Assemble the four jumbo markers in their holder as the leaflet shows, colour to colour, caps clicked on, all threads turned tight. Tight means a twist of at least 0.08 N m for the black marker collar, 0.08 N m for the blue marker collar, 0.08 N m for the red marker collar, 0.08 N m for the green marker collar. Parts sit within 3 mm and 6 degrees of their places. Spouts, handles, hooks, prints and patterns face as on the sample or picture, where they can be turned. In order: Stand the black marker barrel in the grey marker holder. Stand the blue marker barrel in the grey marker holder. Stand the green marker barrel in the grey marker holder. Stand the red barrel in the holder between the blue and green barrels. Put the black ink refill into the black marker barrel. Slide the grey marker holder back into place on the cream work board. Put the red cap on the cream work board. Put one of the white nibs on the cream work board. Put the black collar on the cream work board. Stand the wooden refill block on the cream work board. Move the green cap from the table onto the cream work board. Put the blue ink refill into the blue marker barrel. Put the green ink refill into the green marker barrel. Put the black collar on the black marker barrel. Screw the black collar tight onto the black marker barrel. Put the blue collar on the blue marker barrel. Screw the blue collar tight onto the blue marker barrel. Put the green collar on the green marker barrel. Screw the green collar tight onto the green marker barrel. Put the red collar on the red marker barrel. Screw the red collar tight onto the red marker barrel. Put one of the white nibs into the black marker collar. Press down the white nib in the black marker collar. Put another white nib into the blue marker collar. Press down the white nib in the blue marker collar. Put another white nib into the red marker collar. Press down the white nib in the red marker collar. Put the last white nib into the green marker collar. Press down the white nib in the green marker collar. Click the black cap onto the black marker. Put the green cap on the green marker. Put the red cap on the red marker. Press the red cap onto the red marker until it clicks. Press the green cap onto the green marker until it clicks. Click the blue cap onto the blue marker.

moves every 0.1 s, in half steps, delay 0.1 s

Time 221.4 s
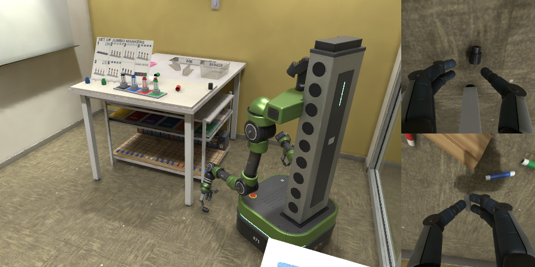C527 R668817763500600500400500502006t500488646i512511647m488511647e663764678 L513839675498600503445502416046t500532646i512469646m488469647e568763617

hold
hold
hold
L502514499t500499500
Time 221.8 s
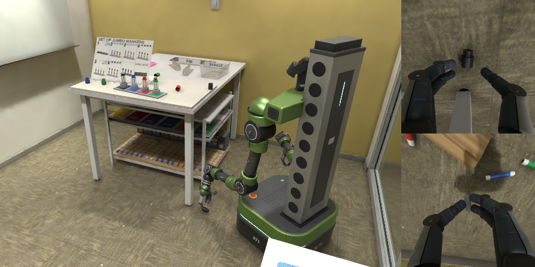C527 R668817763500600500400500502006t500488646i512511647m488511647e663764678 L512841671500600500447500415046t500532646i512469646m488469647e568763617

L502528501t500496499i500502500m500503500
L504544501t500498500m500502500
L505550503t500496499i500503500m500503499
L506548500t500500501i500501500m500501500
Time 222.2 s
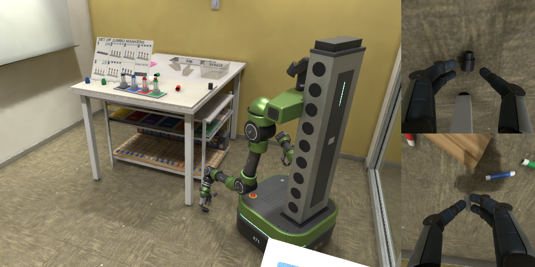C527 R668817763500600500400500502006t500488646i512511647m488511647e663764678 L512845672500600500447500415042t500530645i512471646m488471647e567762618

L504540501t500501500
L502524499
L500512500
hold
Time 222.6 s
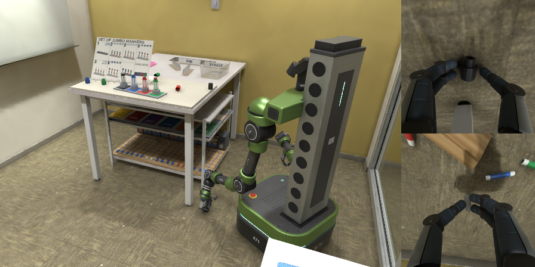C527 R668817763500600500400500502006t500488646i512511647m488511647e663764678 L513852672500600500447500415042t500530645i512472646m488471646e566762620

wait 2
Lt500496500i500503500m500504500
Lt500495500i500504500m500505500
hold
Lt500495500i500504500m500505500
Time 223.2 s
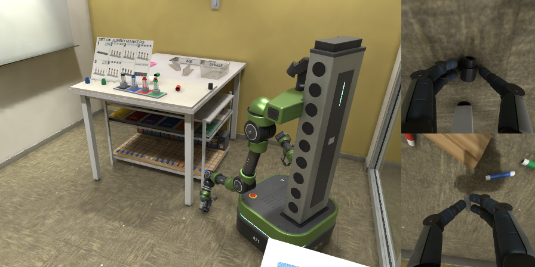C527 R668817763500600500400500502006t500488646i512511647m488511647e663764678 L513852672500600500447500415037t500528645i512473646m488474646e566762621

Lt500496500i500504500m500505500
Lt500496500m500505500
Lt500496500i500504500m500505500
Lt500501500i500504500m500499500
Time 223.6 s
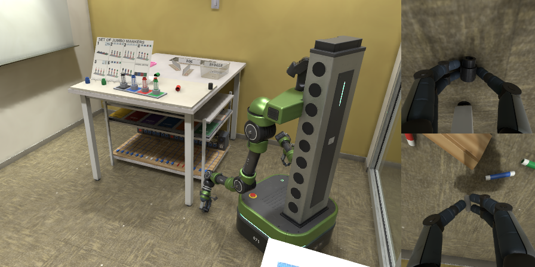C527 R668817763500600500400500502006t500488646i512511647m488511647e663764678 L513852672500600500447500415028t500523645i512478646m488479647e566762621

Lt500499500i500499501m500501500
Lt500495499i500502500m500504499
Lt500490497i500504499m500508498
Lt500488496i500508497m500509497
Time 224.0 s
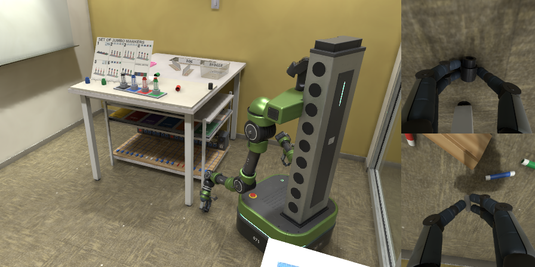C527 R668817763500600500400500502006t500488646i512511647m488511647e663764678 L513852672500600500447500415028t500523646i512478647m488479647e566762621

L500496500
L500482500i500509497m500510497
L500462500
L501442504i500508498
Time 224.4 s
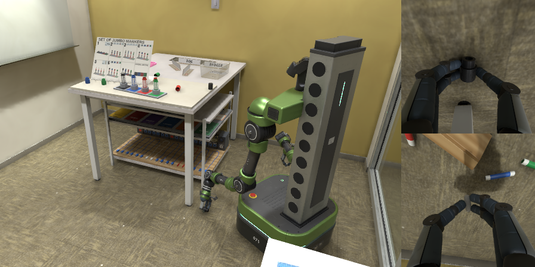C527 R668817763500600500400500502006t500488646i512511647m488511647e663764678 L513851672500600500447500415025t500521645i512479646m488480646e566762620

L503426510502500501500
L510406528507500502500
L516390550512502505500
L520378567514502506500
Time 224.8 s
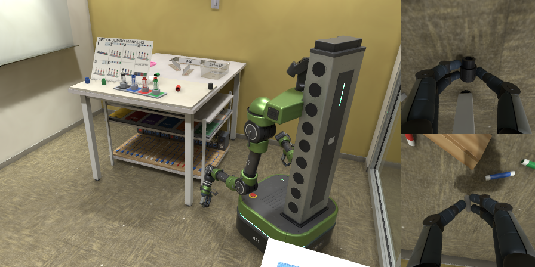C527 R668817763500600500400500502006t500488646i512511647m488511647e663764678 L513840673499600501447501415025t500521645i512479646m488480646e568763617

L522374573517502508500
L525374574517502508500
L524372572519502507500
L527372569519502507500
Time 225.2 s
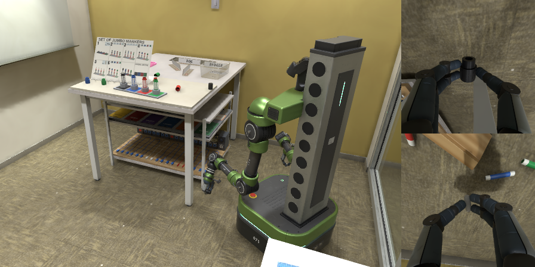C527 R668817763500600500400500502006t500488646i512511647m488511647e663764678 L517820685495599510446506416025t500521645i512479646m488480646e569763618

L525394553516502506500
L517434533
hold
L503492503502500499500
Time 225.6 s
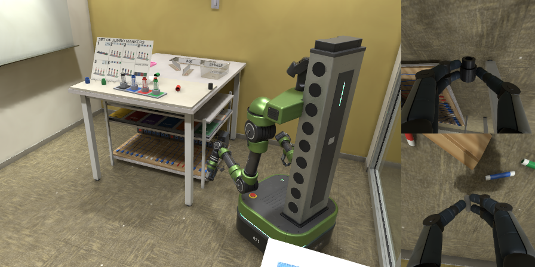C527 R668817763500600500400500502006t500488646i512511647m488511647e663764678 L521803694492598519445511417025t500521645i512479646m488480646e569762621

L500498500
hold
hold
B496502500
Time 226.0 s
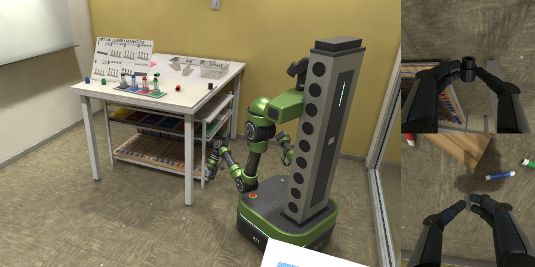C527 R668817763500600500400500502006t500488646i512511647m488511647e663764678 L521802695492598520445512417025t500521645i512479646m488480646e569762621

B484506500
B469510500
B460513500
B462513500
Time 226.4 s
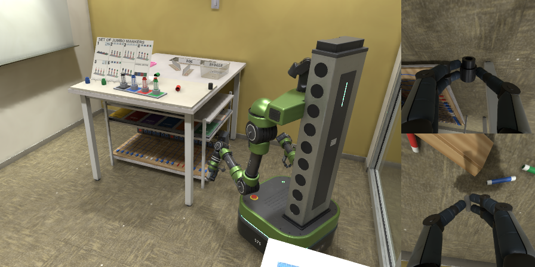C527 R670817756500600499400500502006t500488646i512511647m488511647e665764672 L523802689492598520445512417025t500521645i512479646m488480646e571762615

B474509500
B490504500
hold
hold
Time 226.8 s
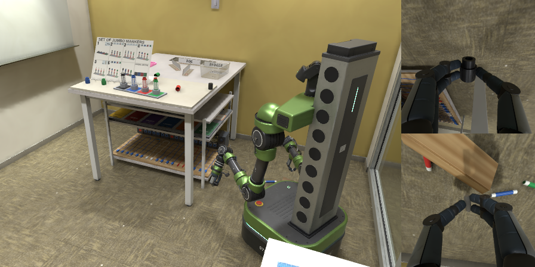C527 R675817744500600500400500502006t500488646i512511647m488511647e669764660 L527801676492598520445512418025t500521645i512479646m488480646e575762603

hold
hold
hold
hold
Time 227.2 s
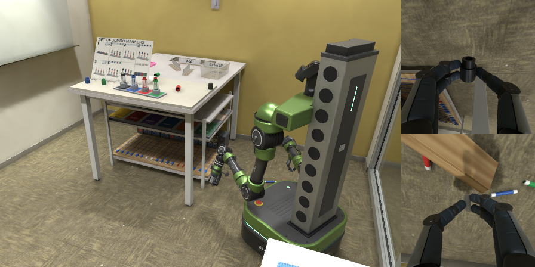C527 R674817745500600500400500502006t500488646i512511647m488511647e668764660 L527802677492598520445512418025t500521645i512479646m488480646e575762603

L510496514502508501500
L520490534505516503500
L532478564507528504500
L538464587512534505500
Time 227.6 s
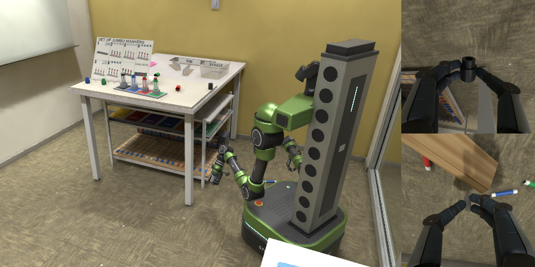C527 R674817745500600500400500502006t500488646i512511647m488511647e668764660 L529801680492597522441513421025t500521645i512479646m488480646e575762604

L542450607514536506500
L542438615517534508500
L539426620517530508500
L539420618517528508500
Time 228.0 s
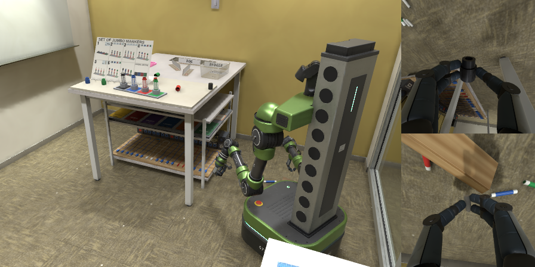C527 R674817745500600500400500502006t500488646i512511647m488511647e668764660 L536793698493595530426516435025t500521645i512479646m488480646e575761611

L538414616516524506500
L537410612516522506500
L538404608516520506500
L537402604516520506500
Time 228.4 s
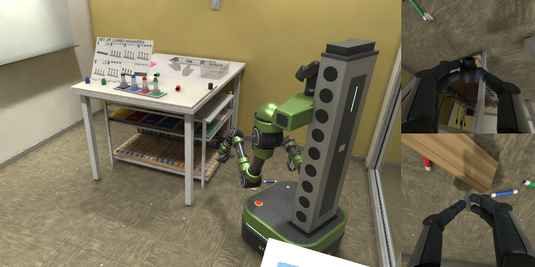C527 R674817745500600500400500502006t500488646i512511647m488511647e668764660 L542779717495592539417518447025t500521645i512479646m488480646e575756624

L538396601516518506500
L537394598514518505500
L538388591514516505500
L536384587514516505500
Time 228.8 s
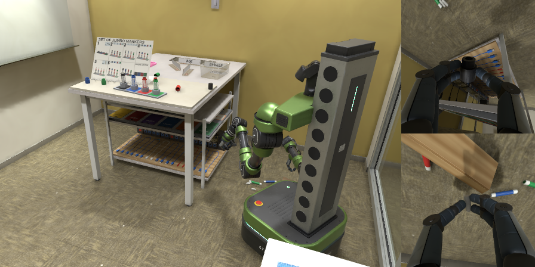C527 R674817745500600500400500502006t500488646i512511647m488511647e668764660 L549762734496588547411519458025t500521645i512479646m488480646e575750637

L535380582514514505500
L534376580514514505500
L533374574514514505500
L529370569512512505500
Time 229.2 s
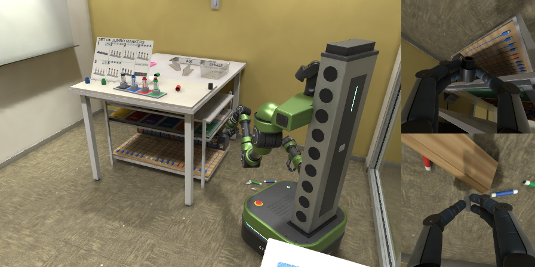C527 R674817745500600500400500502006t500488646i512511647m488511647e668764660 L555743748498585553408519467025t500521645i512479646m488480646e577740650

L527366561512512505500
L524364556512512505500
L518360551510512506500t500490497i500509497
L515358546510510506500
